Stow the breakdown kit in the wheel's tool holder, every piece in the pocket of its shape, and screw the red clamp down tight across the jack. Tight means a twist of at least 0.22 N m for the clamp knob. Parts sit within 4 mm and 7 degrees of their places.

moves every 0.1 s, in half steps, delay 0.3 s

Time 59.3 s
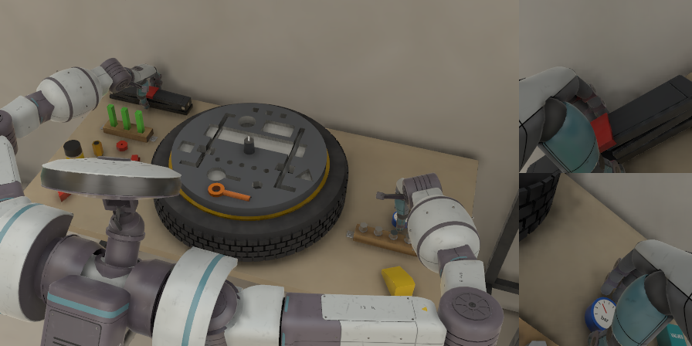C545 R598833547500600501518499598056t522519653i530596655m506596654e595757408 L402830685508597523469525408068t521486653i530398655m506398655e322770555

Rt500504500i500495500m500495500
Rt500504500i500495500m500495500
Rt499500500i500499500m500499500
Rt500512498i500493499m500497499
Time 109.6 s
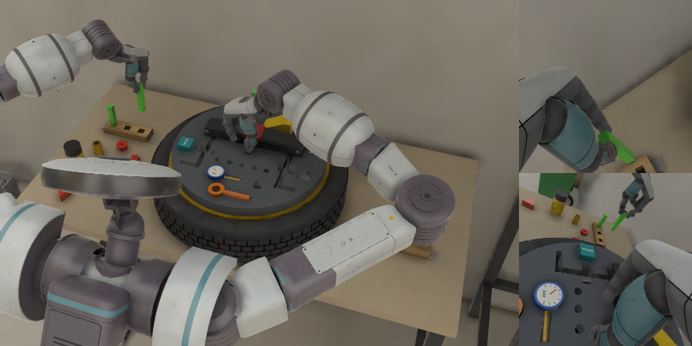C545 R486780566499600502432498573023t521527653i523586655m508554593e583740465 L406787641501600501464501407003t521460653i524427655m509444579e306746545

R576510472498538499500t500501500i500499500m500500499 L598456485500498500500e570466531
R576514472498538499500t500501500i500501500m500500501 L597454484
R577518470500540500500t500499500m500500501 L598452482
R577516470500540500500i500501500 L599452480
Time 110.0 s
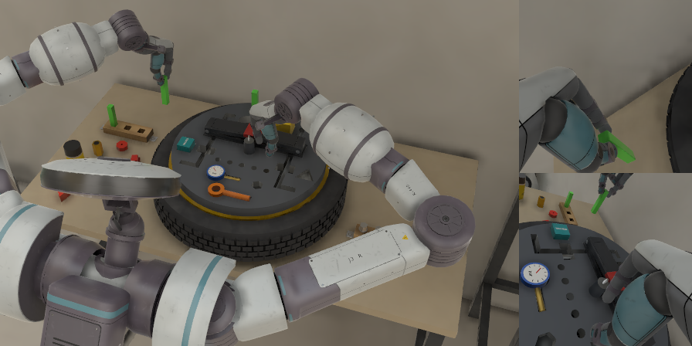C545 R502778559499600502455498589018t521531653i523584655m508554593e589739449 L427777637501600500465501406003t521460653i524427655m509444579e319739552

R575520469498538499500e513512441 L598454482e579464519
R574526471498538499500e508510445 L598454482502498501500e582462517
R570530473499538497500e508514449 L597452484e586464514
R570536473499538497500e506518453 L598456482e590466512
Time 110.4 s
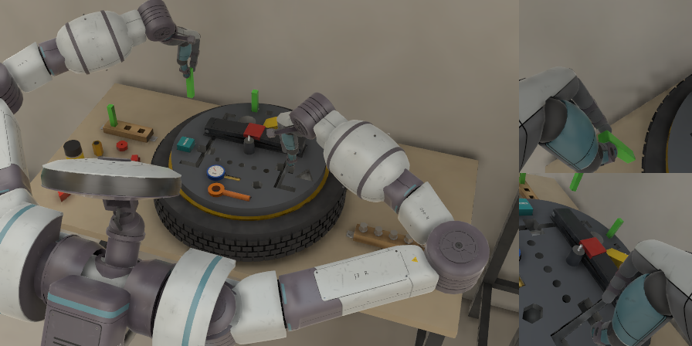C545 R518781553499600502483498598018t521531653i523585655m508554593e593743435 L447767633501600500466501406003t521460653i524427655m509444579e335733558

R570536473500538500500 L598452482e588466506
R570536473500540500500 L598454482e590468503
R569540472498540499500 L598454482501498498500e594470500
R565542475499538497500 L598458482e594470496
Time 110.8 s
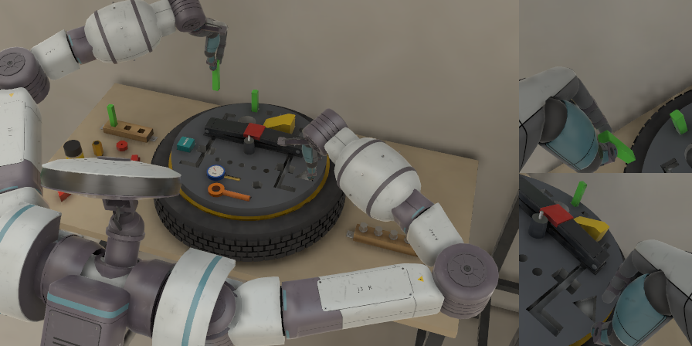C545 R533787547500600501510499599018t521531653i523585655m508554593e594746424 L468757629500600501467501406003t521460653i524427655m509444579e353725561

R565544475499538497500 L598474482
R565546475498538499500 L590504484t504484496
R565546475500538500500 L567550487500498500500
R564550476499538497500 L541586493e525532509
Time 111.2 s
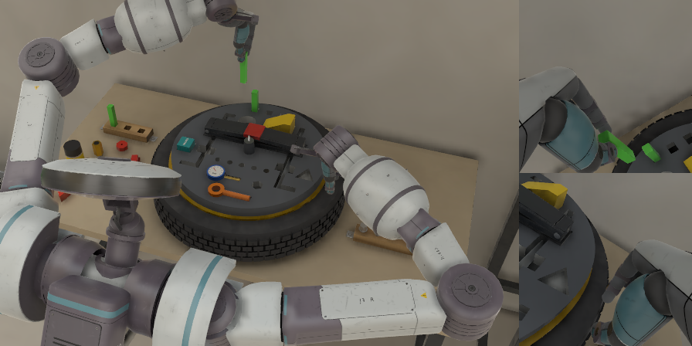C545 R548795542500600501538499592018t521531653i523585655m508554593e595750415 L488748625501600500468501405003t521460653i524427655m509444579e372719561

R559558476499538497500 L520604497e502540513
R550566480498532499500 L507596499e495538513
R533566487498520499500 L501578498
R515554494501508498500 L499550497
